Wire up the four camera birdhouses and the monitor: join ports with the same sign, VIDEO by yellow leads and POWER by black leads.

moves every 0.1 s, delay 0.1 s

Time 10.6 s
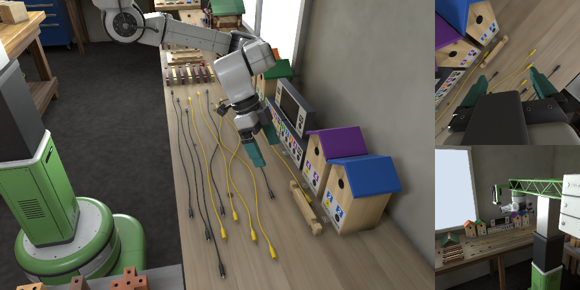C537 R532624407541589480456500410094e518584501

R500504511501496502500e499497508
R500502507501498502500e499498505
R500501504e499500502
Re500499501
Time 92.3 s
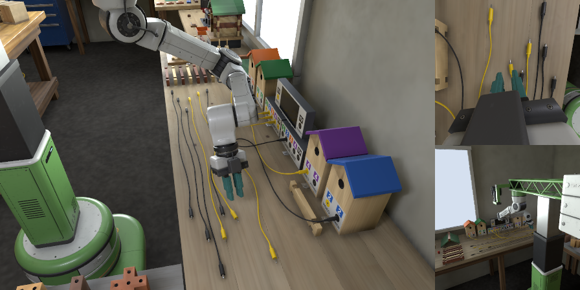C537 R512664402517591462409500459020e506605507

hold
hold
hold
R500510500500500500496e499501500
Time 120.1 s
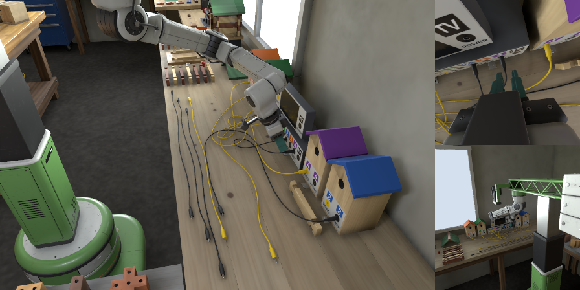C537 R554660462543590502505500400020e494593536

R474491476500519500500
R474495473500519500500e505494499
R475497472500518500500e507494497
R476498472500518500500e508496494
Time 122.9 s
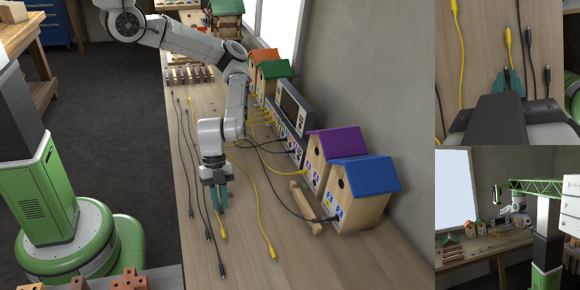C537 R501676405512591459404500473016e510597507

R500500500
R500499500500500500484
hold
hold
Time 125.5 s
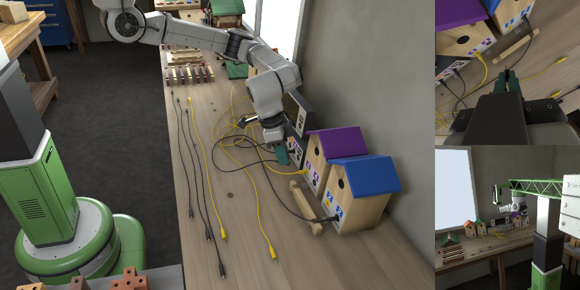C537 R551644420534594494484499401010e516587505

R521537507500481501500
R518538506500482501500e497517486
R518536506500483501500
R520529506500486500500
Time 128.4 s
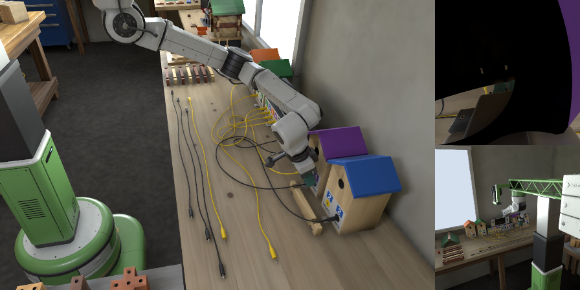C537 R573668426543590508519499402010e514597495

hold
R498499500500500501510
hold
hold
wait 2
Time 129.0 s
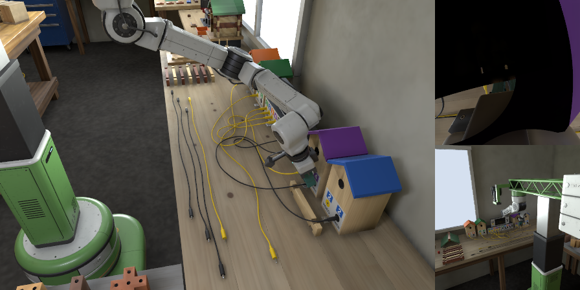C537 R572668426542590508519499402020e514597495

hold
R494494497500502500500
R484485493500505500500e502492506
R479480489500509500500e503489508
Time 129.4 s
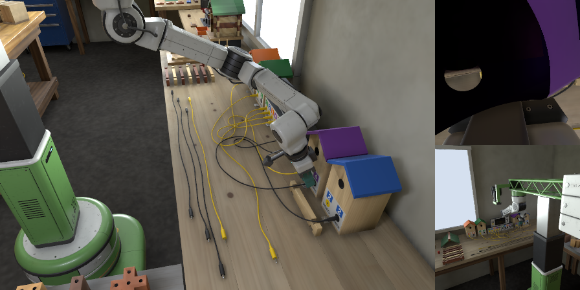C537 R569665424543590506516499401020e514596497

R480482486501514500500
R482486483501518500500
R482489480500520500500
R484492479500520500500
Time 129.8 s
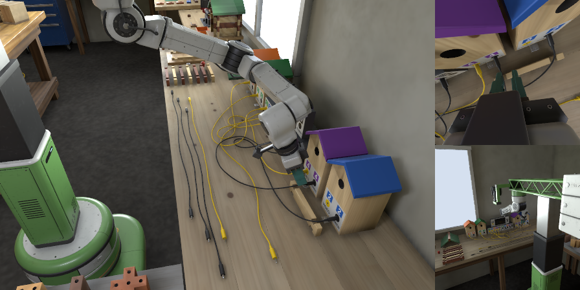C537 R561659417543590496492500400020e515593499

R485494477500520500500e503494498
R486496475500520501500e504494495
R487497474500519501500e504495493
R487499474500519500500e503497491
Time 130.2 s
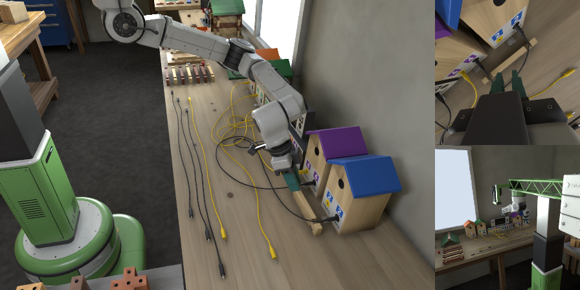C537 R555657407540590485464500407020e517591497

R487499474500520500500e503497491
R487500474500520500500e503498490
R488500474500519500500e503498489
R487499474500519500500e503497488
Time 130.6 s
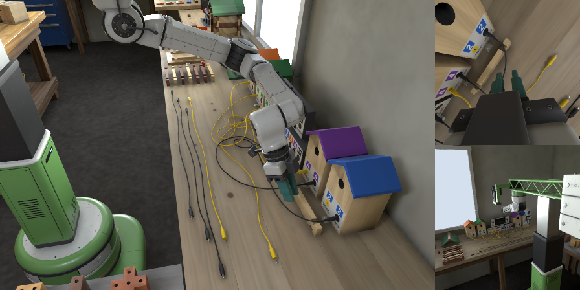C537 R550657396534590474439500421020e518589492

R487500475500519500500
R487501475500520500500
R487502474500520500500
R487503474499520501500
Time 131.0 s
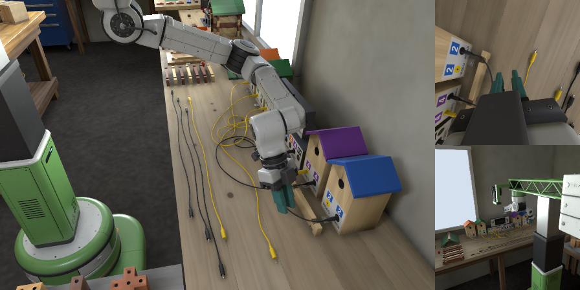C537 R545657385525590466419501442020e519589486

R487505475499519501500
R487507476500519500500
R487508477500520499500e500502481
R488511478500518500500
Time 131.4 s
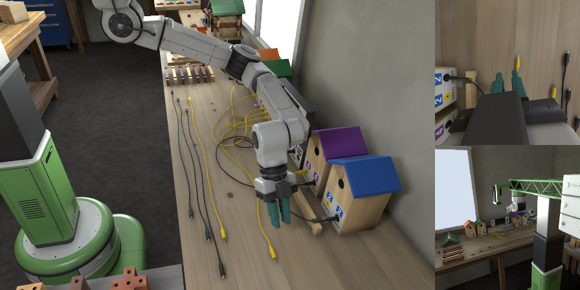C537 R539660375514590460406500467020e519591479

R489514480500515500500
R491513485500511500500
R496506493
hold
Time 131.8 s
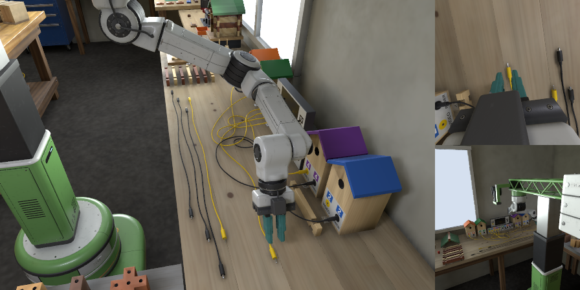C537 R536665369507591458402500483020e517594473

hold
hold
R500510500500500500496
R500521500500499500500
R499525500
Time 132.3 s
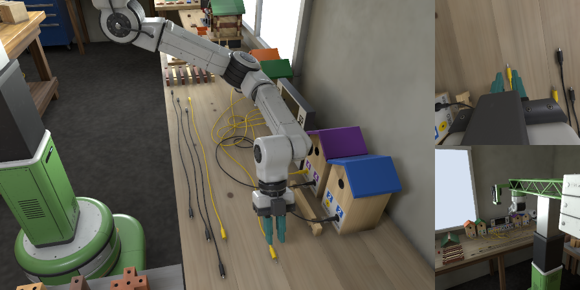C537 R536667369508591458402500482020e516596472

R499522500
R500518500e496508496
R500514500e498504497
R500507500
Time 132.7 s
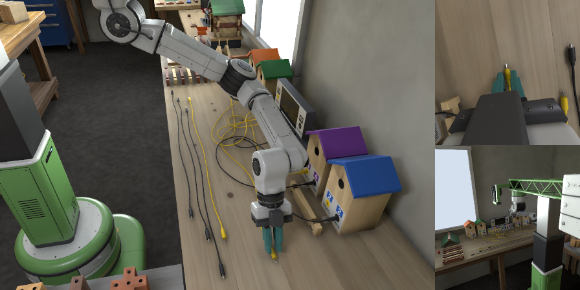C537 R536676369508591458402500482016e514600471

hold
hold
R500500500500500500483
hold
hold
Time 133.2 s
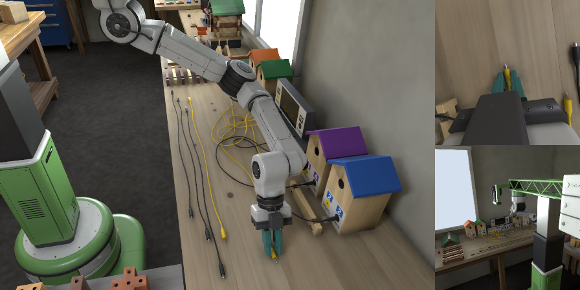C537 R536677369508591458402500482012e514600470

hold
hold
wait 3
R502488502500496500500
R504476504501491500500
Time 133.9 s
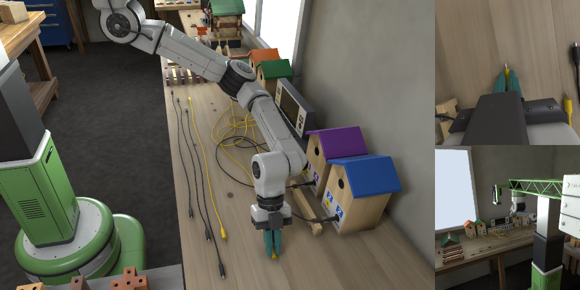C537 R536677369508591458402500481010e515599471

R505471504501486500500
R504475504501482501500
R505477506501480501500e507484501
R507478508502480500500
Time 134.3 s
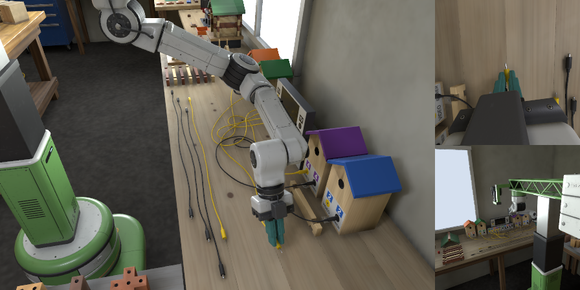C537 R538666371516591462408500460010e518593473

R509480510502481500500
R509482512501481501500
R511484515501480501500
R513487517501480501500
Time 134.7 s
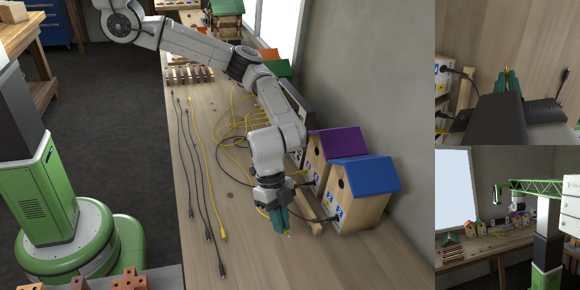C537 R542658375525592470423500436010e520588475

R514491518501480501500e502494506
R515495519501480501500e502494505
R515499520501481501500e501497505
R515502521501481502500e500500505
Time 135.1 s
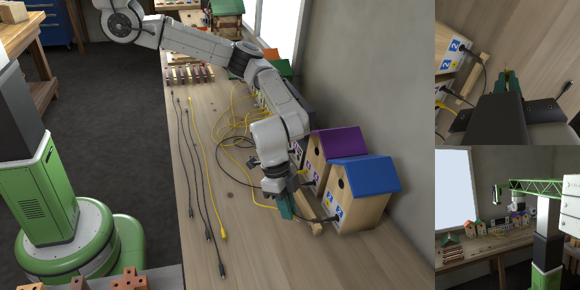C537 R548655383531593479445500416010e520586477

R515503520501480502500
R515505519501480501500
R515507518501481501500
R516508517500481501500
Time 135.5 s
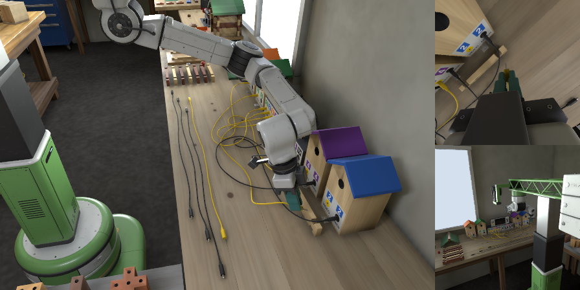C537 R554657392534594490471500404010e520588478

R516511515500480501500
R515513514500480501500e498505495
R514514513500481501500e499503493
R515513512500482501500
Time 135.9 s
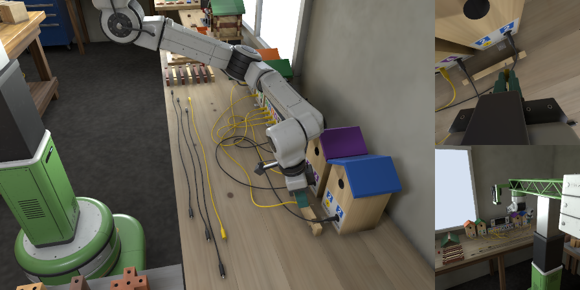C537 R561662398534594500500500400010e519590476

R518512511500485501500
R520508509500489501500
R513504506
R505501502
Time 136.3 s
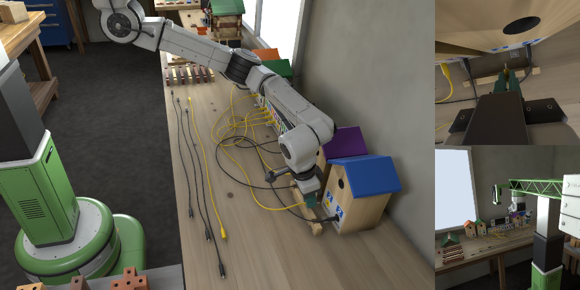C537 R568666402531595506519500402010e518592473

hold
hold
hold
R503501500
R507503501500499498500
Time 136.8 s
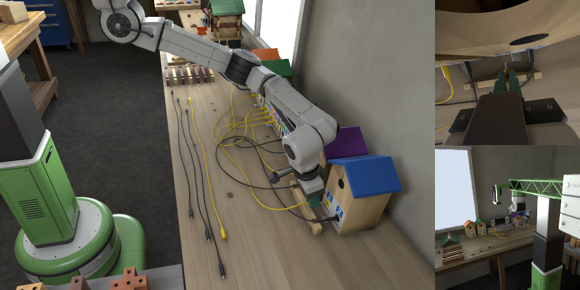C537 R569666402531595506519500402010e518592473

R507504501501499493500
R504504500502500489500
R503503500
R504502501501500497500
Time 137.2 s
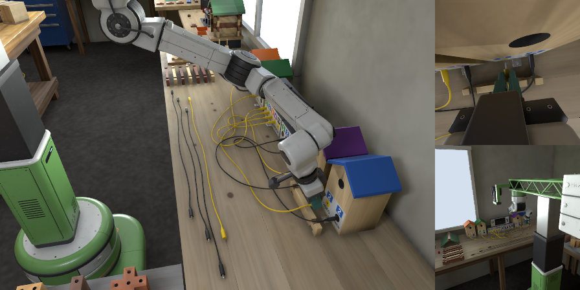C537 R572668403541591508519500402010e518592472

R506501502
R508501501
R511500502
R513499502
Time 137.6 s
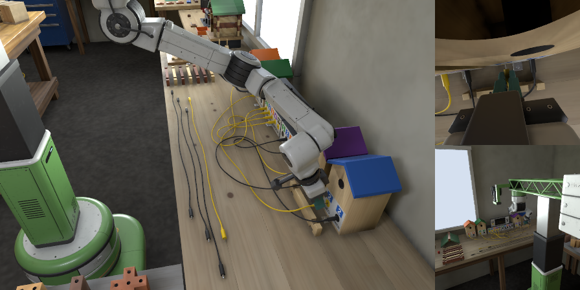C537 R575669403542591509520500402010e518592471

R514499503
R515500503e501496497
R512500502e501496498
R510499502
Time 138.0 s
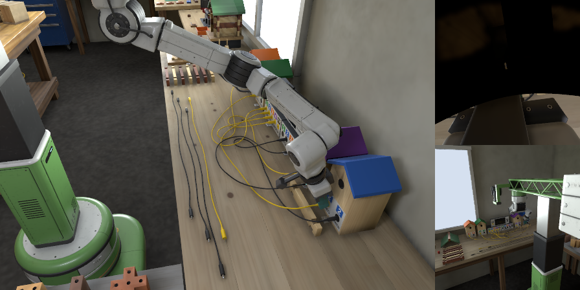C537 R577669404539592509520501402010e518591470

R505499500
R499499499
R498499499
hold
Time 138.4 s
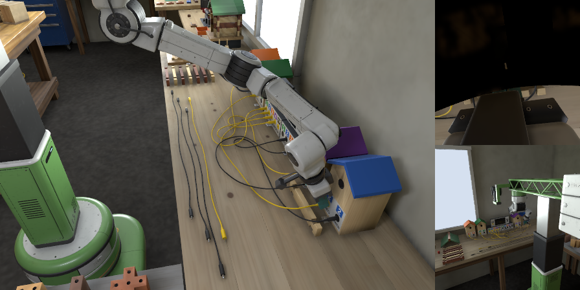C537 R577669404542591509520500402010e518592471

hold
R499499500500500500510
hold
hold
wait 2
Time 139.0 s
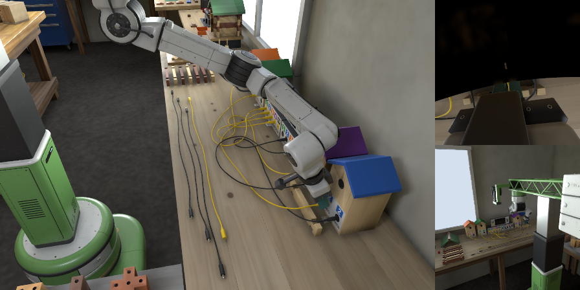C537 R576669404542590508520500402020e518592471

R500500500
R498498499500501500500
R489489497500503500500
R479480496500507500500
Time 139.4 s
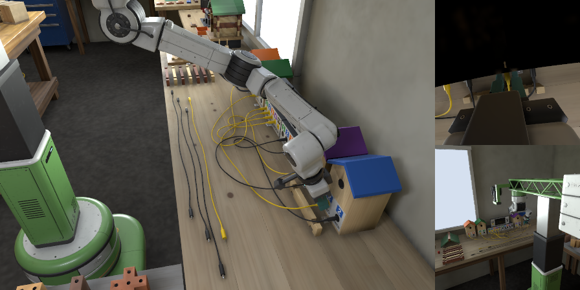C537 R575667403542590508518500402020e518591472

R474479494500512500500e504491519
R474483493500517500500e504490519
R474486492500519500500
R472489492500519501500
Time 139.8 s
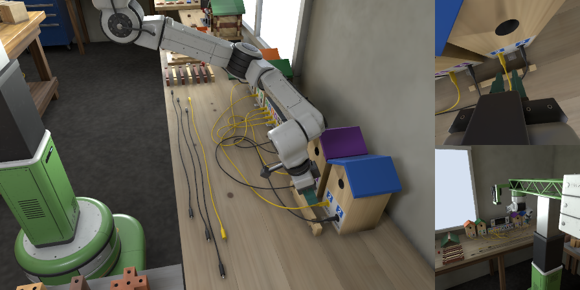C537 R564659400543590498496500400020e520588480

R471492491500519501500
R471494491500519500500
R470496491500520500500e500497511
R470498491500520500500e500497509
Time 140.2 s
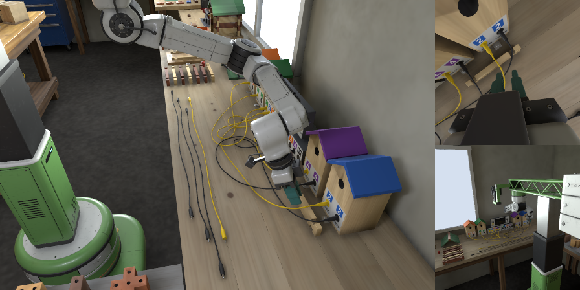C537 R551657397541590486468500405020e520587486

R470499491500519500500e500497507
R469500491500519500500e500498506
R470500492500519500500e500498505
R469500492500520501500e500498504
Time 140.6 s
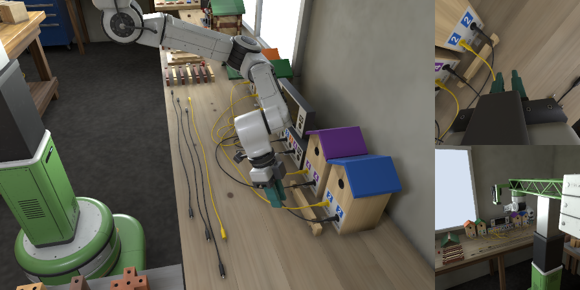C537 R539657393535590476443500418020e520586488

R469500491500520501500e500498502
R469500491500519500500e501497501
R469501491500519500500
R469502492500519500500
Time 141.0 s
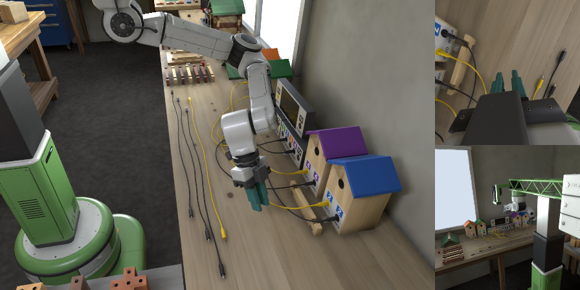C537 R526657389527590467422500437020e520585489

R469503492500519500500
R469505492500520500500
R470509492500520500500e501499494
R471511493500519501500
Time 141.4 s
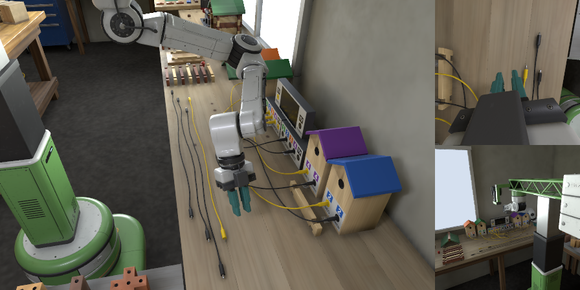C537 R513659386517590460407501462020e520585487

R473514494500516501500
R477515495500513500500
R485510496500508500500
R495503499
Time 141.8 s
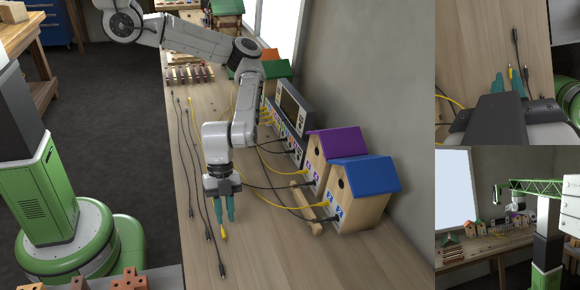C537 R503665384508590458402500481020e520587485

hold
hold
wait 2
Re495513505
Re490523508
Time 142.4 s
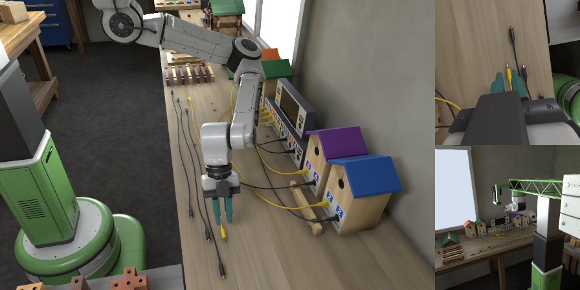C537 R503665384508590458402500481020e519589485

Re490522507
hold
hold
hold
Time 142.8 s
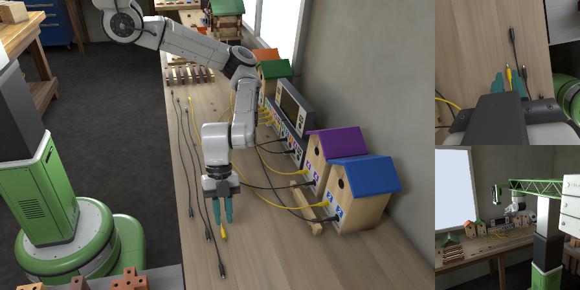C537 R503665384508590458402500481020e516595487

R500510501500500500496
R500521501
R499525501
R499522501
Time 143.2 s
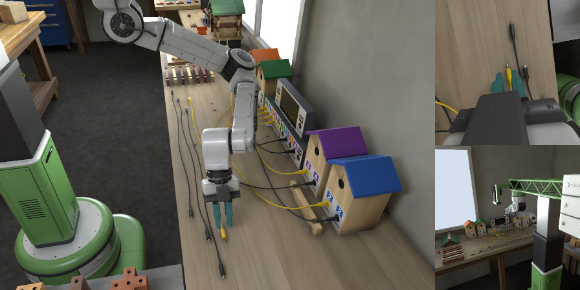C537 R503672384508590458402500481020e515599487

R500517501
R500513500
R500507500
hold
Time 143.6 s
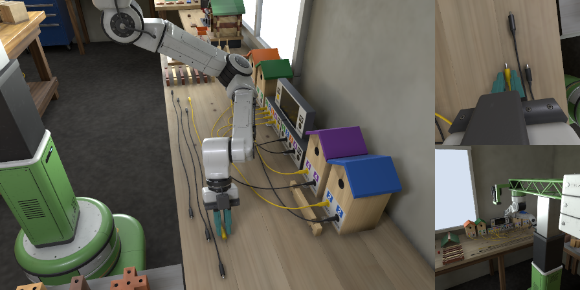C537 R503677384508590458402500481016e513602487

hold
R499500500500501500484
hold
hold
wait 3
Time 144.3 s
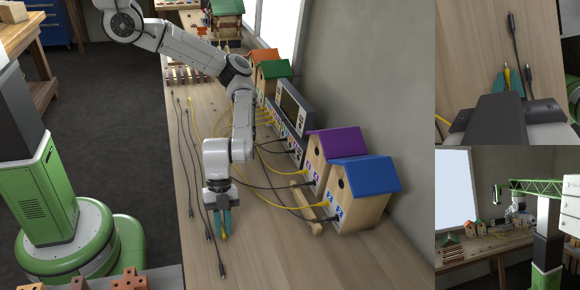C537 R503677384508590458402500481016e513601487

hold
hold
hold
hold
R502483504500497500500
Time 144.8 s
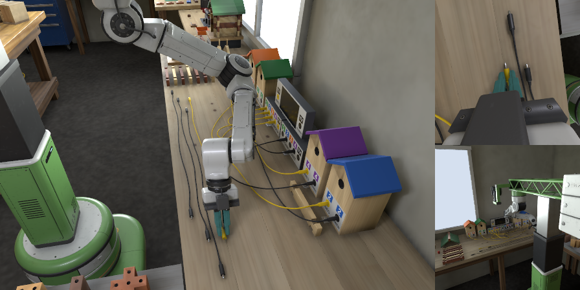C537 R503677384508590458402500481011e513602487

R504464509500493500500e507483510
R505450512500489500500e509478512
R505446513500486500500e508478512
R505444515500485500500e507479511
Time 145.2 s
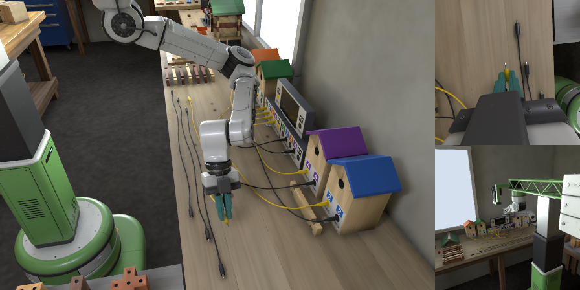C537 R505659389514590459405500467011e516594492

R507445519501484500500e507477512
R509452527501484500500e504479520
R512460536500484500500e499481530
R514473546500485500500e492487542
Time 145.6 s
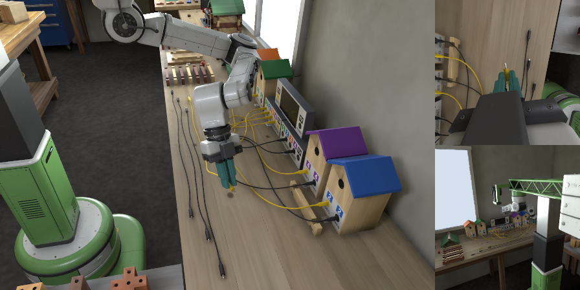C537 R509639400523590464415500447011e517585501

R516485553500485500500e484492549
R517494556500484500500e478495553
R517499557500484500500e474495552
R517501557501485500500
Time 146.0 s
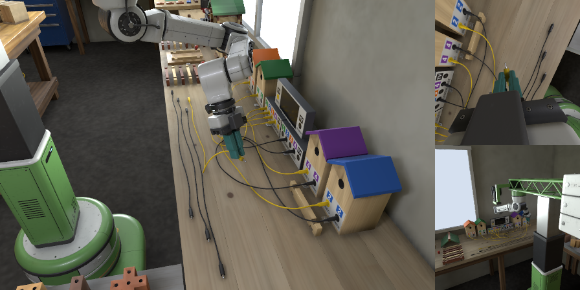C537 R516635423530590470430500429010e509582523

R517500557501485500500
R516500557500484501500
R516500557500484501500e461493543
R517500557500485500500e460490539
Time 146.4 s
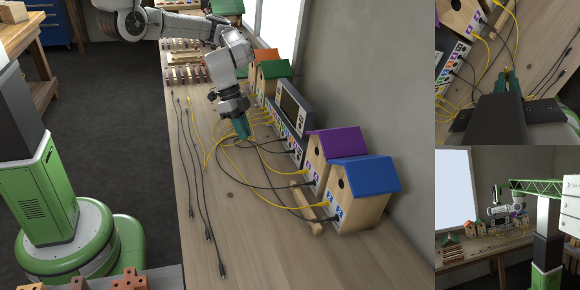C537 R523635447536591477448499415010e493581543

R517500556500485500500e460491535
R516500557501484500500e460494531
R516500557501484500500e460493528
R516501557500485500500e461492523
